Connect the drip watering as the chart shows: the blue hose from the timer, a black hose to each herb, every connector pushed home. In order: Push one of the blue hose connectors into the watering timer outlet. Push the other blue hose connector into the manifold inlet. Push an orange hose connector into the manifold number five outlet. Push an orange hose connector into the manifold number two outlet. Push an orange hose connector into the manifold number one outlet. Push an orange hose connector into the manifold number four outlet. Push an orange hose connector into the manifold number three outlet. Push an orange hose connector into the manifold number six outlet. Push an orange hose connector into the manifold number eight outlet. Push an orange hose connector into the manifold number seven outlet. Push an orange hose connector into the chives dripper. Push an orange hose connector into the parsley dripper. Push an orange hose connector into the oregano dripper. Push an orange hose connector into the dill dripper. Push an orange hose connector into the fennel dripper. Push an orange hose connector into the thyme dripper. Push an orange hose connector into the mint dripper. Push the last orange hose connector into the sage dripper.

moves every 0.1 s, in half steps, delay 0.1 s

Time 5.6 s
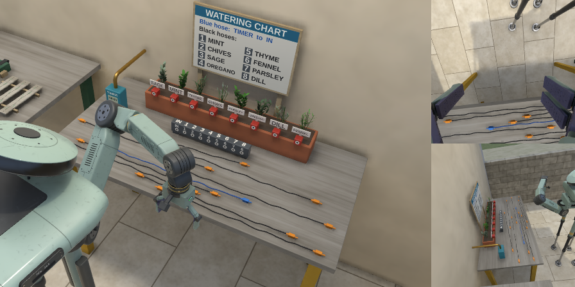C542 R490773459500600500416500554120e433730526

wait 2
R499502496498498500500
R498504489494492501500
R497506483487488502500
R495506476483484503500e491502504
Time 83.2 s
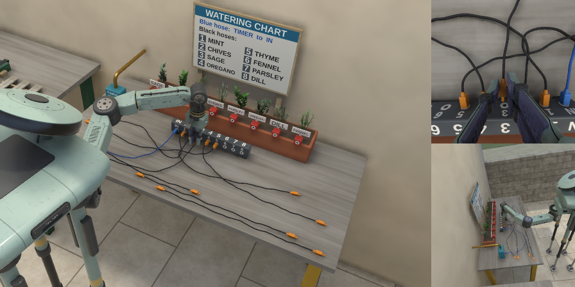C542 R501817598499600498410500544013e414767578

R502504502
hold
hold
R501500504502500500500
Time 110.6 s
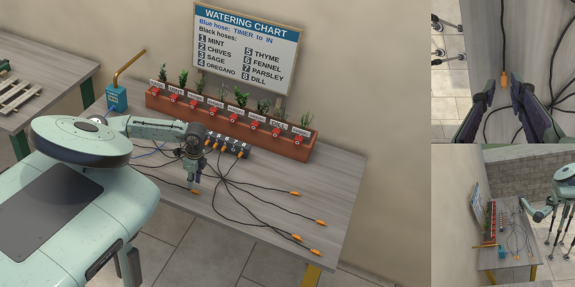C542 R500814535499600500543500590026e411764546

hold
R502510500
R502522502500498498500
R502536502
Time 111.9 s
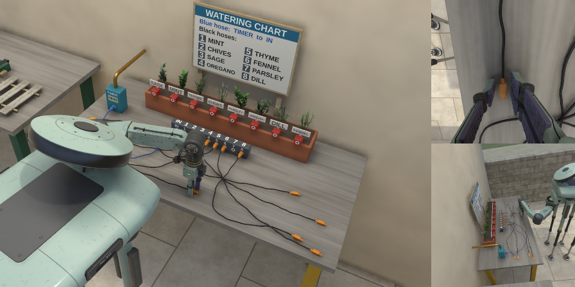C542 R500824536500600500542500591024e411770547

hold
hold
hold
hold
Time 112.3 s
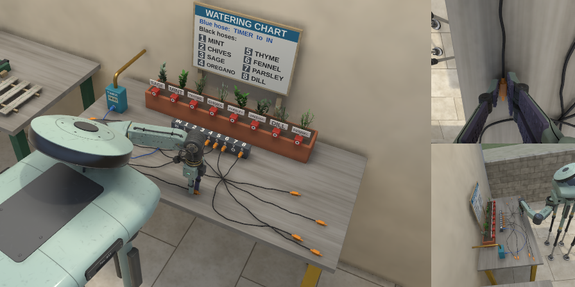C542 R500824536500600499542501591013e410770547

hold
R500488500500496500500
R500474502500492500500
R503460505500482500500e505468495
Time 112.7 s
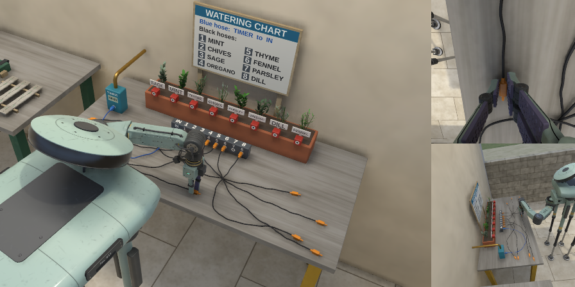C542 R500823536500600499541501591013e411770547

R506454509500470500500
R517456518500464500500
R525462527500462500500
R531474537500464500500
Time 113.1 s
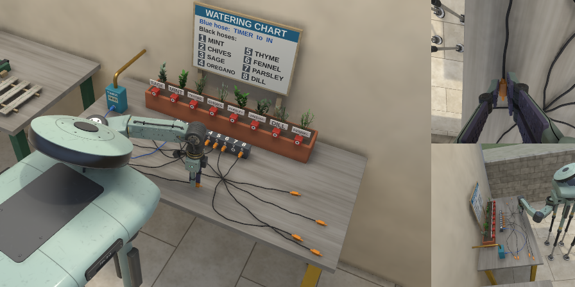C542 R502813539500600499520501598013e414762546

R534486542502464500500
R538494544502462500500e535482507
R536498544502462500500e534480505
R538500546500462500500e538484506
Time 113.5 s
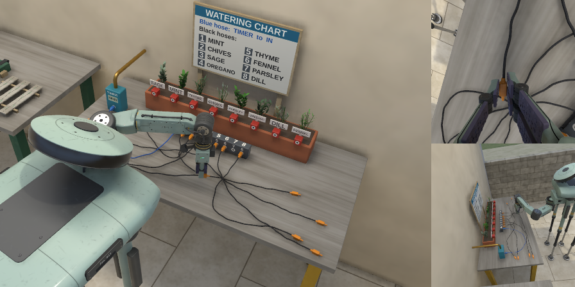C542 R509811546500600500496500600013e419759548

R538500544500462498500
R538500544502462498500
R538500544502462500500
R538500544502462500500
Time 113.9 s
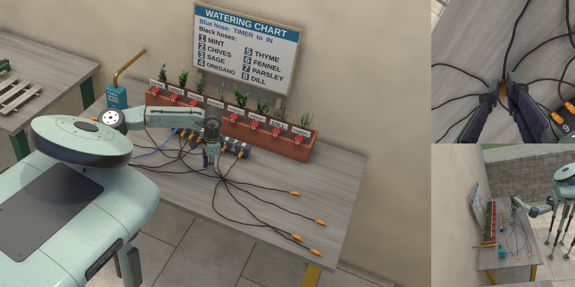C542 R517811556500600500469500595013e427757549

R536500544502462500500
R536500546502462498500e540492502
R538500544500462498500e540494502
R538500544500462500500e545494501
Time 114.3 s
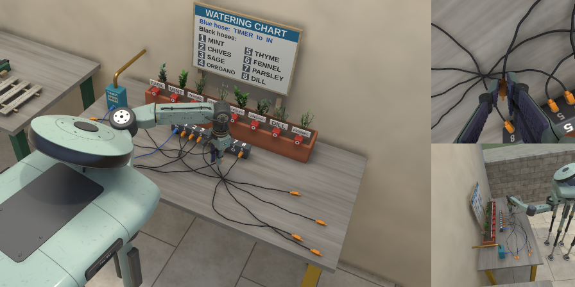C542 R526811566500600500441500581013e438756550

R536500544502462500500
R536504544502462500500
R534512544502462498500
R527526538502464498500
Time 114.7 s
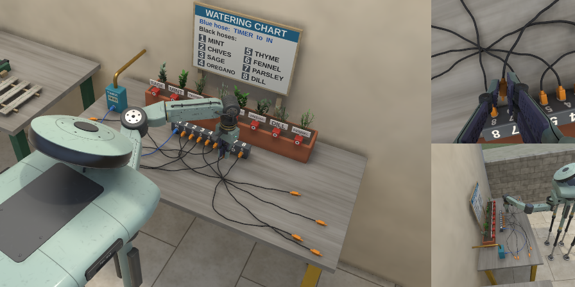C542 R532811574499600500423500564013e446756550

R520534531502466500500
R513530525500474500500
R511522518500486500500
R504510511
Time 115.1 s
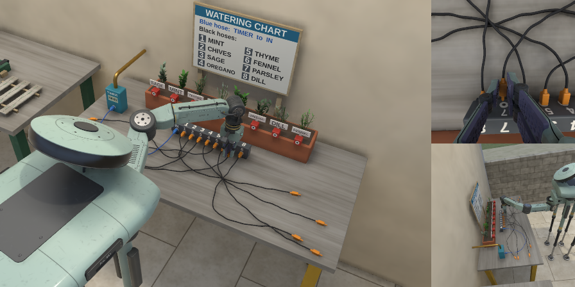C542 R537817581499600500410499544013e453760551

R502504502
hold
R500500500500498500500
Re498492498
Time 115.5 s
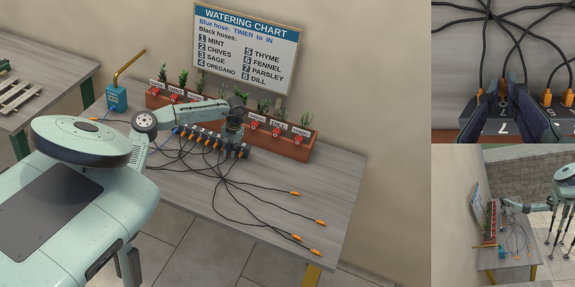C542 R538818583499600500409499542013e454761551

hold
hold
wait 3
R502500502500500498500
R503498507
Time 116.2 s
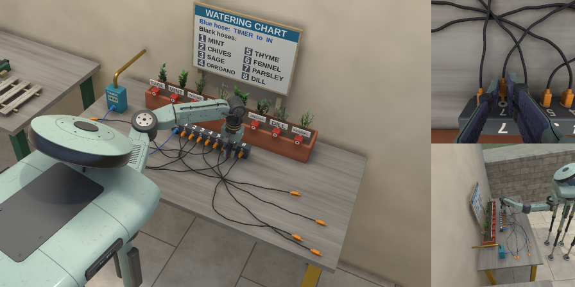C542 R538818583499600500409499541013e453760551

R504498509
R506500511
R507502514
R507500518
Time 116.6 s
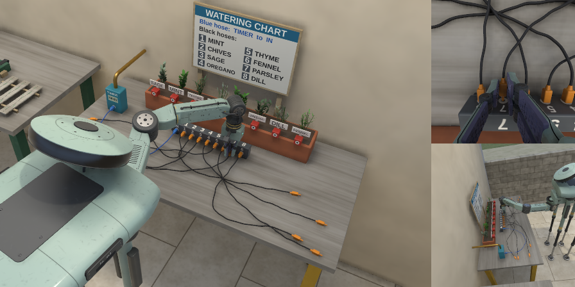C542 R539818584500600500409500541013e455761551

R509500518
R509500518
R509502516
hold
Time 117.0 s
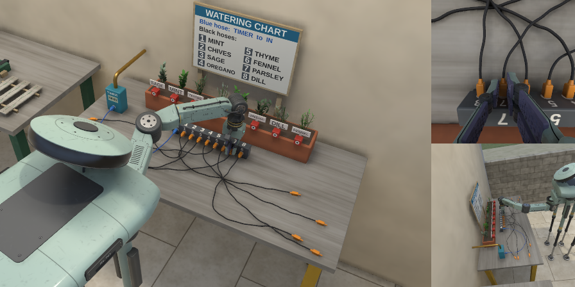C542 R540818587499600499409500541013e458762551

R501502504
R498502498
hold
hold
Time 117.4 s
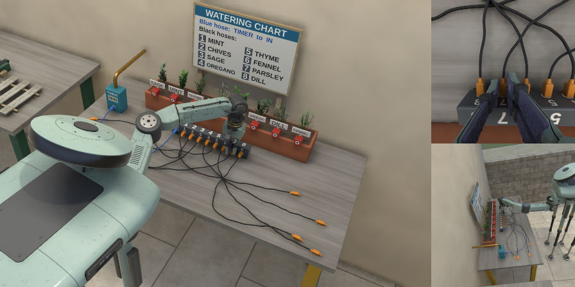C542 R540818587500600500409500541013e457762551

R500500498500500500514
R500500498500500500513
hold
hold
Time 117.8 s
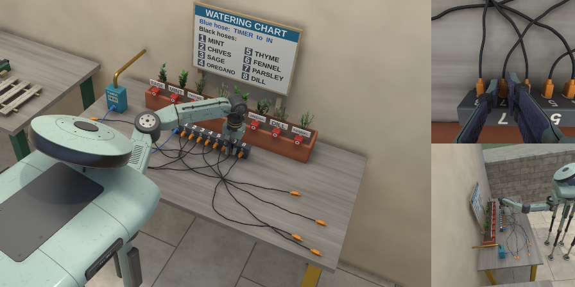C542 R540818587500600500409500541017e456761551

hold
hold
R500498500
R498486498
R500470492500504500500
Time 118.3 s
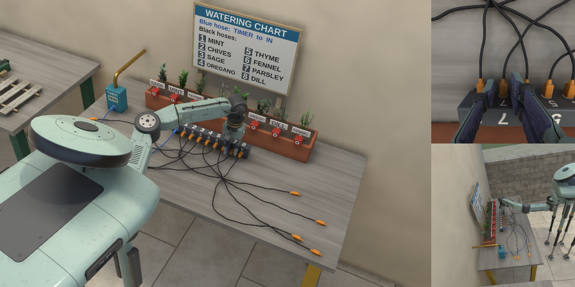C542 R540818587500600500409500541026e456761551

R506458469500516500500e497476493
R515458444500526500500e500470492
R526472422500534500500e504478493
R533490407500538500500e509488496
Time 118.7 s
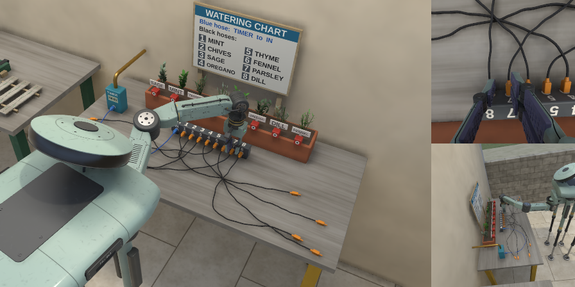C542 R541810580500600500414500550026e456757550

R539502398498538502500e517496495
R539502400498538502500e524496495
R537502399498538500500e527498495
R539500398500538500500e530500494
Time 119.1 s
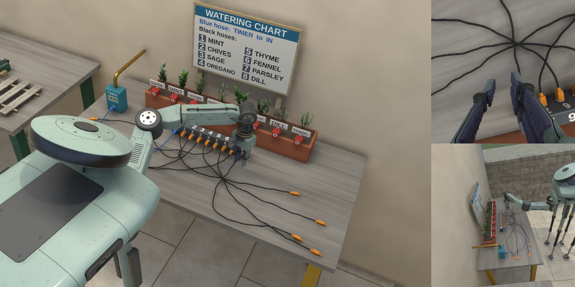C542 R548809560500600500430500572026e459755549

R536502401500536500500e538498491
R539502398498538500500e543502490
R539502398498538500500e547500487
R539502400498538500500e552500484
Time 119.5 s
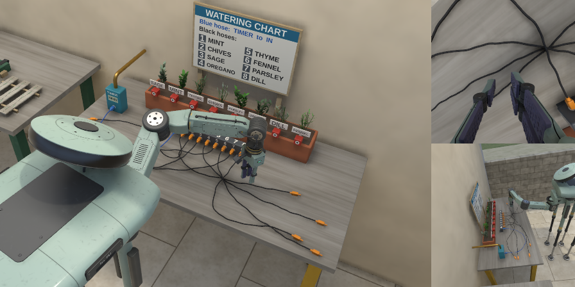C542 R556810539500600500453500588026e466755547

R539502398500540500500
R537500399500538500500
R537502399498538500500
R539502398498538500500e563502470
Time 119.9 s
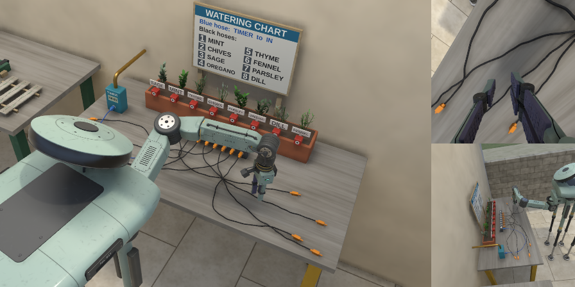C542 R565810515500600500483500598026e481756542

R539502400500538500500e564498464
R537500399500538500500e565502462
R537502397500538500500e568508459
R538502402500536500500e564506454
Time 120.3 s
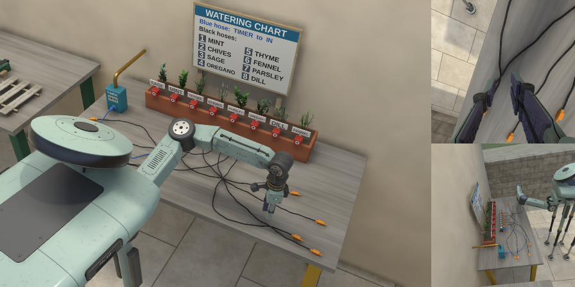C542 R572810496500600500508500600026e492756536

R539502400498538500500e566506448
R539500398498538500500e564506444
R536504401500538498500e561508441
R532508411500534498500e554510444
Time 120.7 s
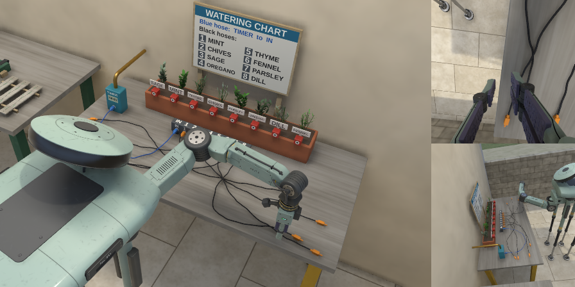C542 R580810474499600500534501594026e506757525

R523518437498526500500e538516461
R513522468498516500500e520514482
R504516489500508498500
hold
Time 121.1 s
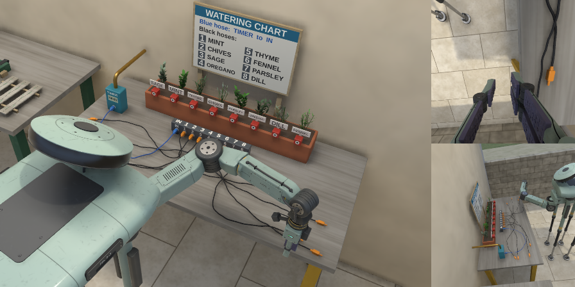C542 R585814461499600500552501585026e515760516

R500500500
hold
hold
hold
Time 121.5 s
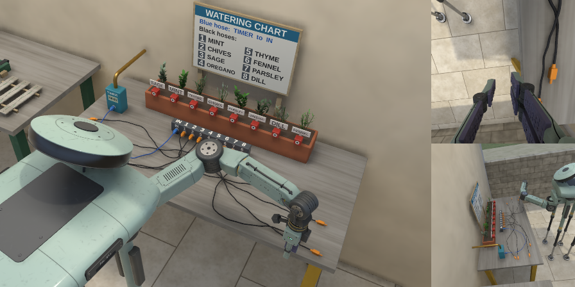C542 R586814460500600500553500585026e515760516

B503498503
B512493513
B525486528
B537479542
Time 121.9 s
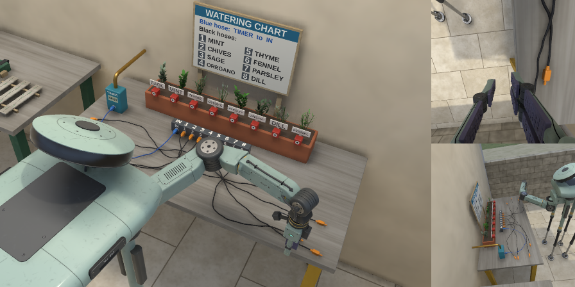C542 R587814466500600501551499586026e515760518

B546474551
B552471558
B554471559
B551473556
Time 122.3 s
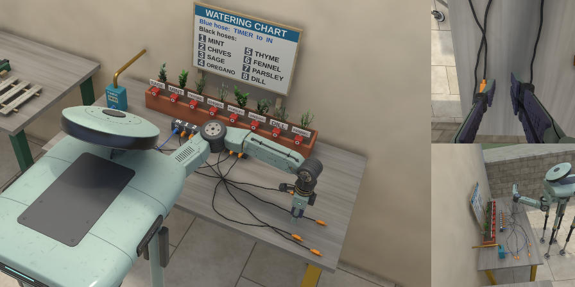C542 R598814503500600500537500593026e518760542

B544476548
B534480539
B522487526
R498498498500500500500 B510495512
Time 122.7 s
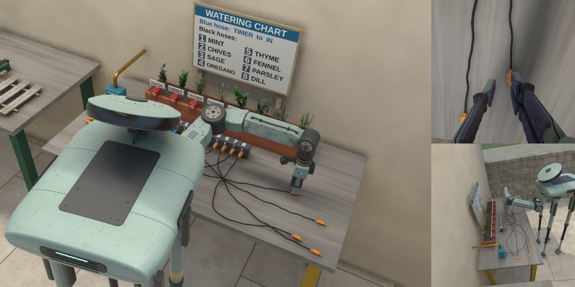C542 R602815537500600500525500597026e517760566

hold
R498498498
hold
hold
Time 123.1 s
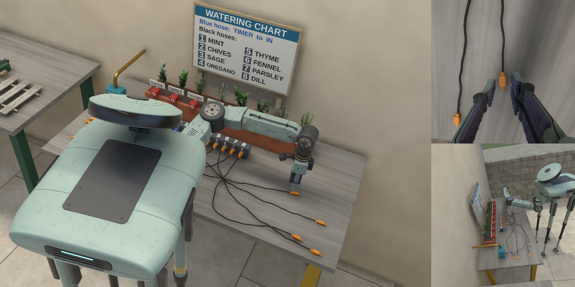C542 R601814539500600500524500597026e517760570

hold
hold
R500510500
R500520498
R500536498500502500500
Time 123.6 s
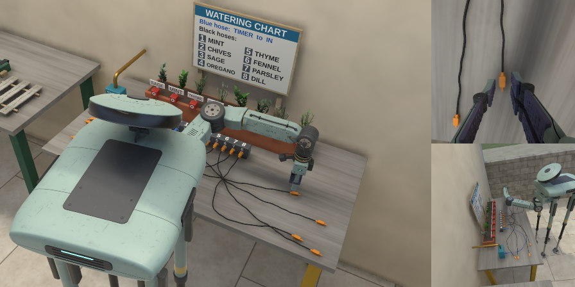C542 R601816539500600500524500597026e517761570

R500542498
R500538500
R500526500
hold
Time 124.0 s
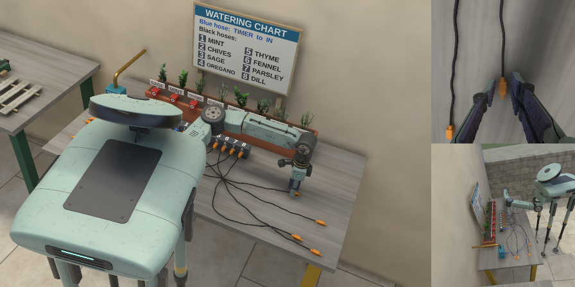C542 R602823539500600500524500597026e517764571

R500504500
hold
R500500500500500500474
hold
hold
